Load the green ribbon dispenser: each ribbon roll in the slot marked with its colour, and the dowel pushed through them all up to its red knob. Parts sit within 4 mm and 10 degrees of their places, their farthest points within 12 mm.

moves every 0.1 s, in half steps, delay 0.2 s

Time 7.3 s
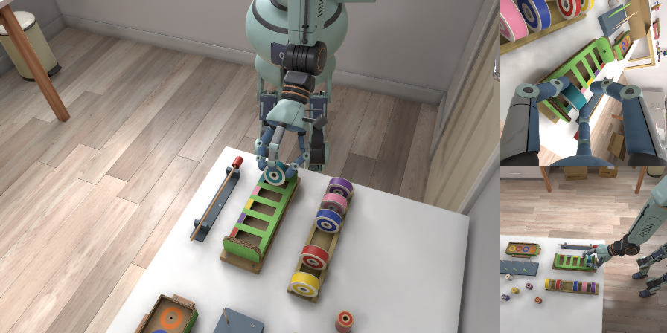C550 R505669385469563429408461505043t500467646i517510643m470519646e525547458

R503506505505500497500t500505499i505503502
R499508496511500494500m504493498
R494512489520500492500t500507498i499500500m507491498
R493516486525500489500t500506498i498499499m507493498
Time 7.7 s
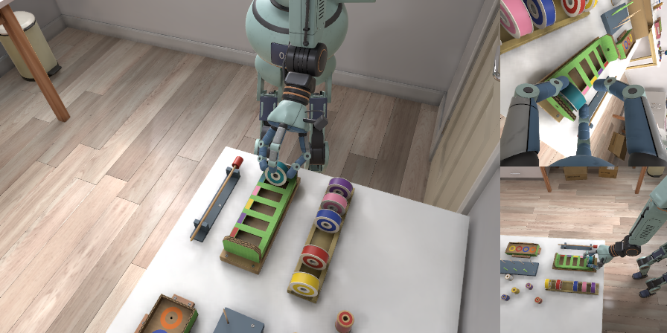C550 R506671386470564429408461505048t500466647i523513645m469518647e525548458

R495514487523500489500t500502499i499499499m502498499
R498512489519500490500t500499500i502501500m499501500
R499508494511500494500t500497500i504502501m497501500
Rt500495500i506503501m496502500
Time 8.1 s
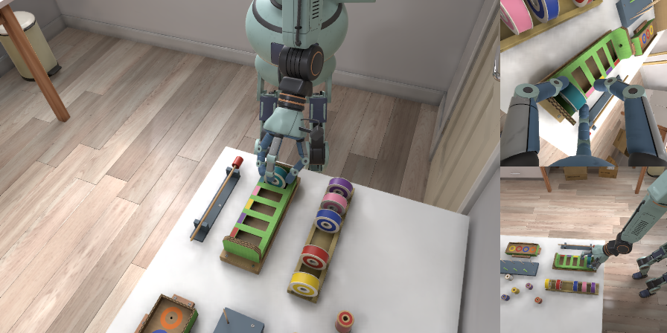C550 R504674384474576441405467499048t500465647i522513644m469519647e523548458

Rt500484500i516509502m486506500
Ri516509501m486507499
Rt500492500m494503500
Rt500499500
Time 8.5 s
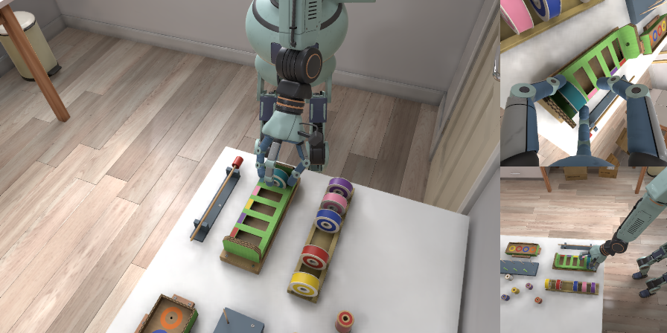C550 R504675384476580445405470498063t500458647i529517646m463522647e523548458

R500492500t500502500i503502500
R500480500498500500500m502499500
R504460499496500501500
R513440497493500505500
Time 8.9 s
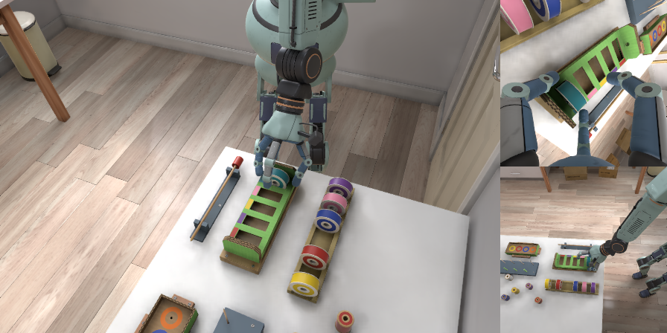C550 R504675384476580444405470498082t500450647i541524646m457525647e523548458

R539450488491500504500
R573478475489500504500
R591500467489502506500
R596510466489502506500
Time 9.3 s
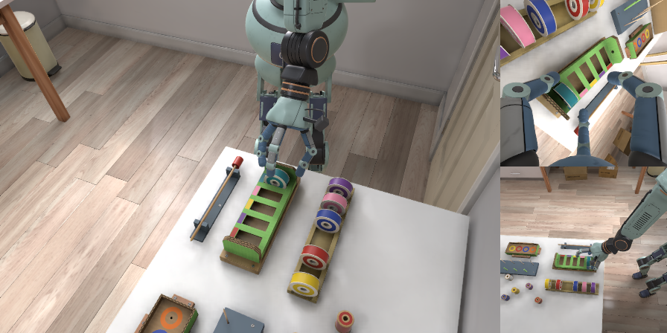C550 R508665382475576441405468499081t500451647i542524646m458525647e526542463

R589514468491500504500
R580516472491500504500
R560512478493500503500
R540508486496500501500
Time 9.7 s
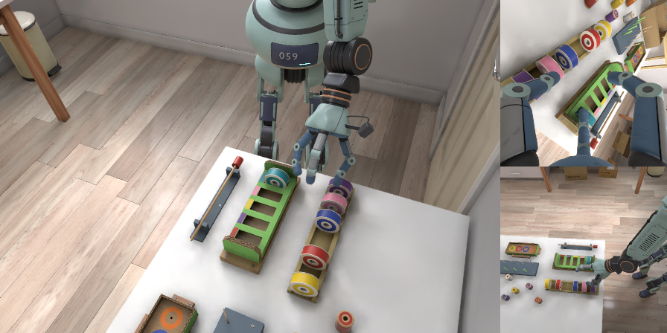C550 R527666375471570435407464503081t500451647i542524646m458524647e537547459

R520504494
hold
hold
R495508493
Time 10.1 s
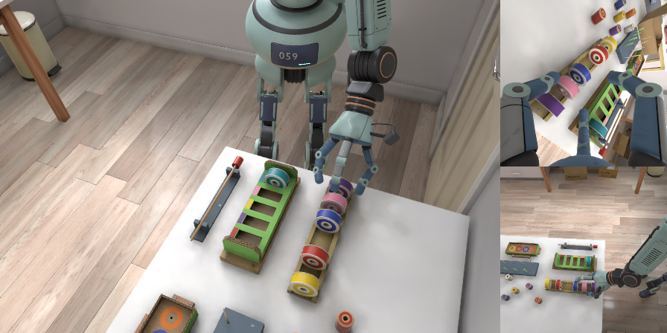C550 R537668371470568433407463504081t500451647i542524646m458524647e543551457

R493516486
R490534481
R490546481t500506500i495497501m505497500
R492542490t500512500i490494501m510494500
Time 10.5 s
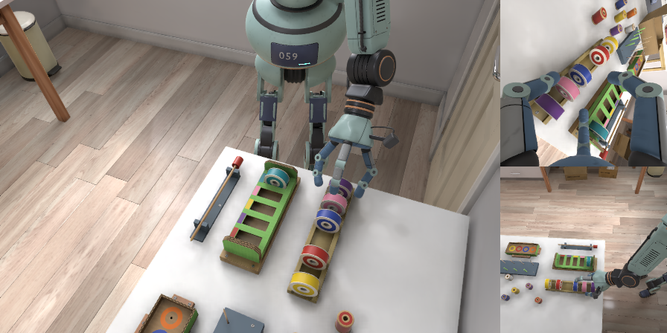C550 R536670370470568433407463504081t500451647i542524646m458524647e543553456

R497528497t500512500i490494500m510494500
R500514500t500502499i498499499m502499499
R500504500t500504498i494496498m506496498
R500502500t500508498i490494497m511493497
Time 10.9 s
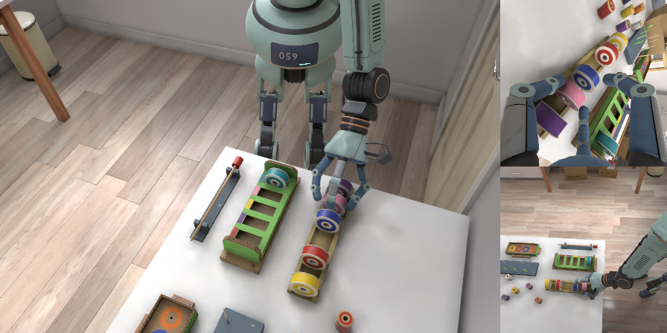C550 R535678368470568433407463504063t500462647i534520647m465520647e543559451

Rt500512497i486492496m514491496
Ri490495497m511492497
Rt500513497i493496498m511489496
R500498500m510487497
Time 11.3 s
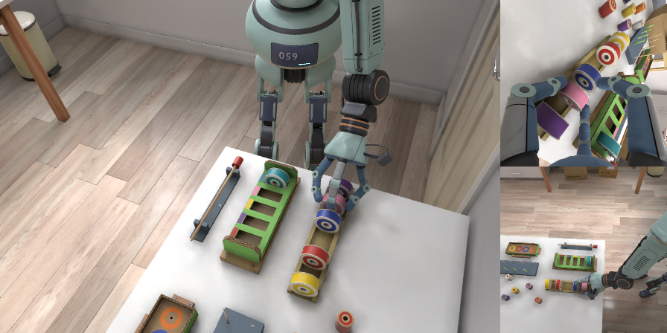C550 R535678368470568433407463504051t500464646i525514644m471520646e543560451

R500490500i497498500
R498476502m509486496
R491456504496500501500
R480438508491500504500
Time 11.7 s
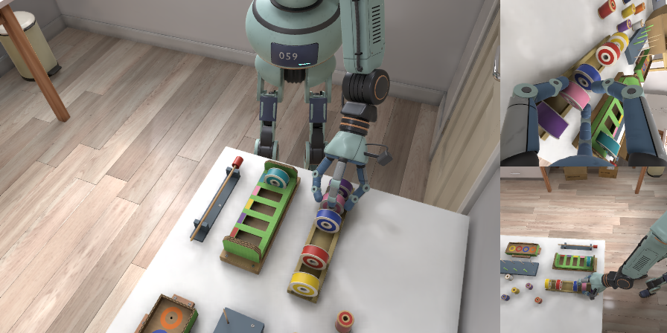C550 R535678368470568433407463504044t500466646i518511642m473521646e543559451

R464430513489500506500m508485496
R448432515489500506500
R427456517486500507500
R410484517486502507500
